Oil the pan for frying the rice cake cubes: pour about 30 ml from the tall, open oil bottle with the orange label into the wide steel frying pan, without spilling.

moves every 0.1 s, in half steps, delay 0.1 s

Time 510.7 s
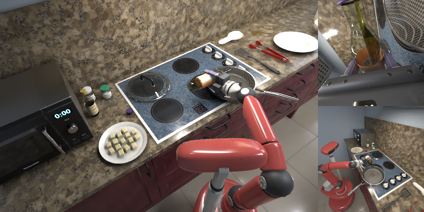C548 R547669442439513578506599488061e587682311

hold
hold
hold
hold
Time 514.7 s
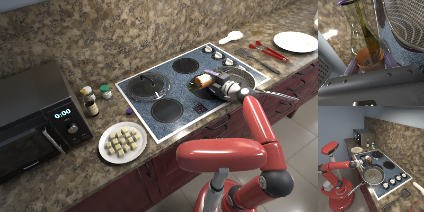C548 R547669442439513578505599488061e587682311

hold
hold
hold
hold
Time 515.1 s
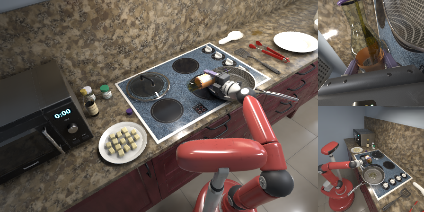C548 R547669442439513578505599488061e587682311

hold
hold
hold
hold
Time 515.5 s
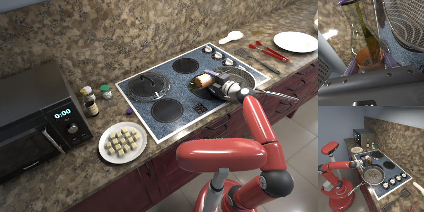C548 R547669442439513578505599488061e587682311

hold
hold
hold
hold
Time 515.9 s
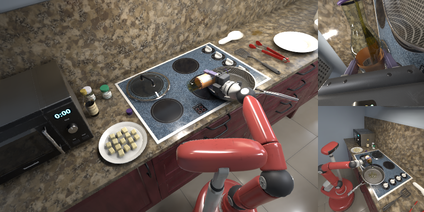C548 R547669442439513578505599488061e587682311

hold
hold
hold
hold
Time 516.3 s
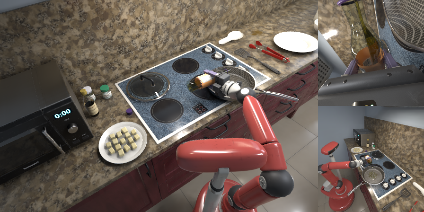C548 R547669442439513578505599488061e587682311

hold
hold
hold
hold
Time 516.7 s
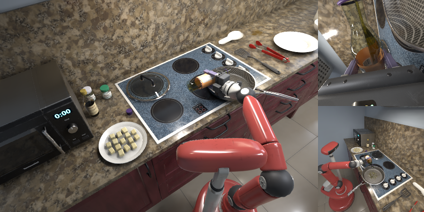C548 R547669442439513578505599488061e587682311

hold
hold
hold
R503496497501500498500
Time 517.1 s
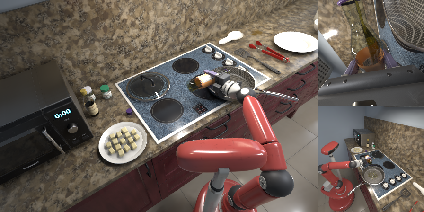C548 R547669442439513578505599488061e587682311

R503496497504500493500
R503496499507500485500
R501498498511500480500
R499496496513500473500
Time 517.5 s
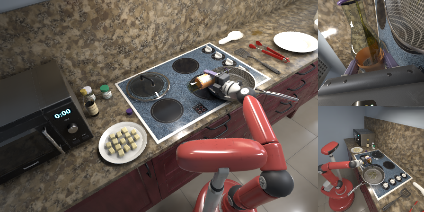C548 R547669442440514579511599491061e587682311

R498492489515498469500
R493486483517498468500
R486484478517496468500
R480480477517496468500
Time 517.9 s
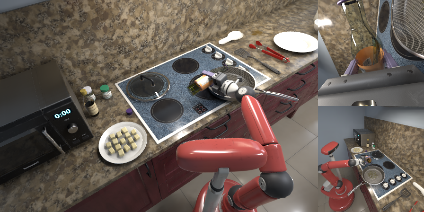C548 R546668440443519580534594502061e586682310

R477478475517496470500
R474476472517494470500
R467474472517494470500
R461474472518492470500
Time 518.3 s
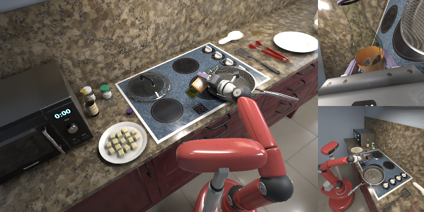C548 R540664435445522581555582515061e585683307

R454472474518492470500
R449472475518490470500
R441472476518490470500
R433474480520488473500
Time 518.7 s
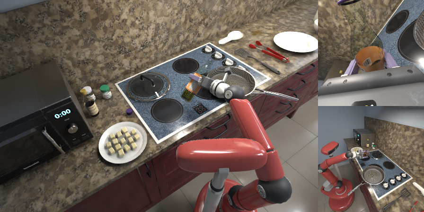C548 R530659429446524581572563529061e584683307

R425474479522488474500
R414474479522486474500
R403476480522486474500
R400482483518486477500
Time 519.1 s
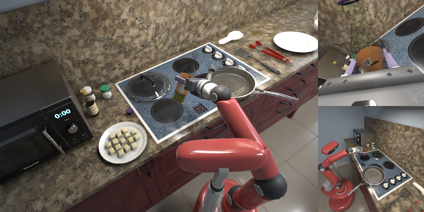C548 R514654425444524579580541544061e581682310

R398484483517488480500
R396486482517488482500
R396490482516488484500
R396494484515488486500
